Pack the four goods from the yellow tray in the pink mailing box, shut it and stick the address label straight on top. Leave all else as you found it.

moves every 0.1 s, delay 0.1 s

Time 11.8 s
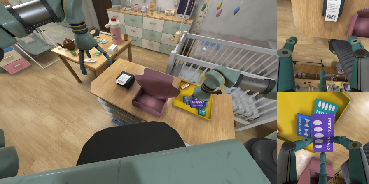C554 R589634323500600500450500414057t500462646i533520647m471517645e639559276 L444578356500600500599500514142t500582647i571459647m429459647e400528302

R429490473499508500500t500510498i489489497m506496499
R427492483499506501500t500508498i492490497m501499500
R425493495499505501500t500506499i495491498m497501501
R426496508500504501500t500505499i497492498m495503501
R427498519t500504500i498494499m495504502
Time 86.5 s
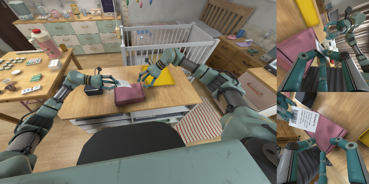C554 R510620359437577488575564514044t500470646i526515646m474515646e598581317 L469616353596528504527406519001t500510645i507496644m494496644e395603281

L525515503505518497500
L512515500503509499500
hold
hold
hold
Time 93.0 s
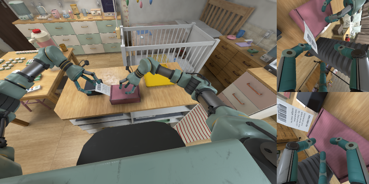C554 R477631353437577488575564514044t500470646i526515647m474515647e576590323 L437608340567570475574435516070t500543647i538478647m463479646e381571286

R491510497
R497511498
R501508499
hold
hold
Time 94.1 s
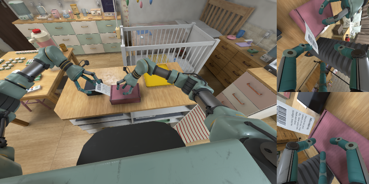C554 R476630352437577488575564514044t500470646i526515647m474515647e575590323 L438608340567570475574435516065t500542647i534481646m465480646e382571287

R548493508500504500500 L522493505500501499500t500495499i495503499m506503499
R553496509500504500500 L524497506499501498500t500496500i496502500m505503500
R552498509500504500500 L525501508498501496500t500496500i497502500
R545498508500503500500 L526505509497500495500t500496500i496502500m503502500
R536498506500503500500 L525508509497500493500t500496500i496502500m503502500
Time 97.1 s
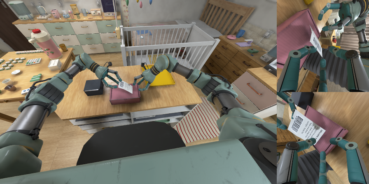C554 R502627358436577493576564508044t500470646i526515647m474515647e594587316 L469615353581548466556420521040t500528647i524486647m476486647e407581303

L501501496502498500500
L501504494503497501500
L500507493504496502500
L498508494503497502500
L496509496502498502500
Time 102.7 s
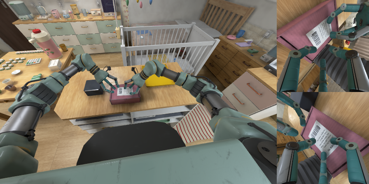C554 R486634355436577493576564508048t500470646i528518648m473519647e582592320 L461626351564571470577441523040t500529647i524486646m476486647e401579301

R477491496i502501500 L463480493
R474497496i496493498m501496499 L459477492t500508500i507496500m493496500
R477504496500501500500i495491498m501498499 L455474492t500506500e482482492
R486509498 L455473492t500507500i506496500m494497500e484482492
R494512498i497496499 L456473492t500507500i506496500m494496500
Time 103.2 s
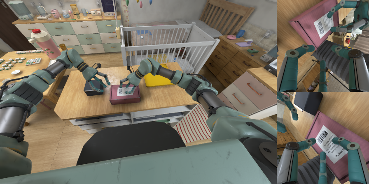C554 R478631355436577493576564508048t500470646i529519648m473516647e576591322 L446618348564571470577441523056t500536647i531482646m469482647e393573297

R499510499 L462475492m495497500
R501507498 L468478493
R501499498 L478484494t500501500
R500492498 L488490496
R498487498500499500500
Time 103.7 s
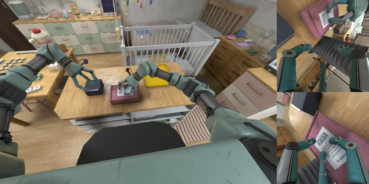C554 R476635354436577494576564507044t500470646i526513646m474515646e574593321 L429608346564571470577440523069t500543647i537478646m463479647e386565293

R495484499
R489487498e487498504
R480493496
R476500496
R479505496500501500500
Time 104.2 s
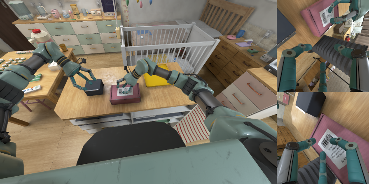C554 R473631354436577493576564508044t500470646i526515647m474515646e572591323 L428608346564571470577441523069t500543647i537478646m463478647e386565292

R487509498
R494512498
R499511499
R501507498
hold
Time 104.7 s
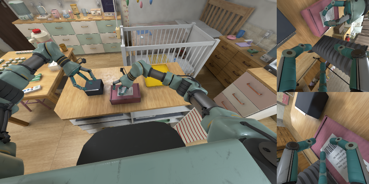C554 R467635354436577494576564507043t500470646i525514646m474515646e566594322 L429608346564571470577441523069t500543647i537478646m463478647e386565292

Ri501502501
Ri501503501 L501499499
hold
R501495499i502504501
R501484499
R505472499i502505501
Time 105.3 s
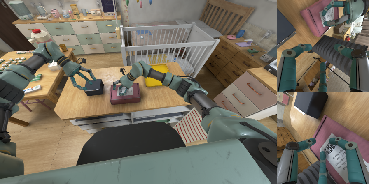C554 R467635353436577494576564508044t500470646i526514646m474515646e566594322 L429608346564571470577441523069t500543647i537478646m463478647e386565293

R511464499i500501500
R525466499t500491500i507503500m492505500
R541471500t500487500i510504500m489507500
R554477501
R561480502t500494500
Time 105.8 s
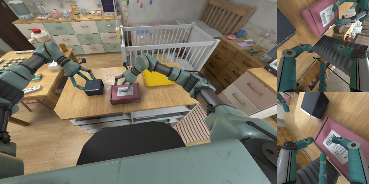C554 R476622354436577494577564507062t500460647i533519647m467519647e573587324 L429608346564571470577440523069t500543647i537478646m463478647e386565293

R563482501
R563482501i501501500
R563482501
R563482501
R563482501e541487481
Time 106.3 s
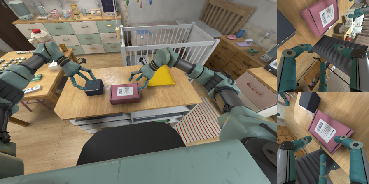C554 R502615354436577494576564507069t500457647i537521647m463522646e595582319 L428608346564571470577441523069t500543647i537478646m463478647e386565293

R562482501e538488480
R557484501
R548487501
R533490500
R518494499
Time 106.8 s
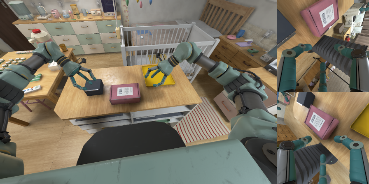C554 R525609355436577494576564507069t500457647i537521647m463522646e611576310 L428608346564571470577441523069t500543647i537478646m463478647e385565293

hold
hold
hold
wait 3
R499498499
hold
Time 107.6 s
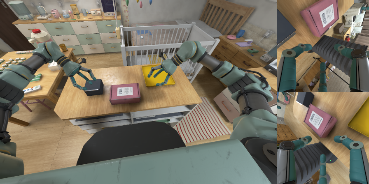C554 R528608355436577494576564507069t500457647i537521647m463522646e614575308 L428608346564571470577441523069t500543647i537478646m463478647e386565293

hold
hold
hold
hold
hold
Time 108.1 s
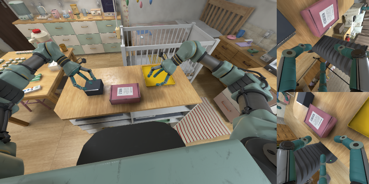C554 R528608355436577494576564507069t500457647i537521647m463522646e614575308 L428608346564571470577441523069t500543647i537478646m463478647e386565293

hold
hold
hold
hold
hold
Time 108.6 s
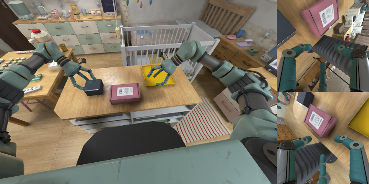C554 R528608355436577494576564507069t500457647i537521647m463522646e614575308 L428608346564571470577441523069t500543647i537478646m463478647e386565293

done
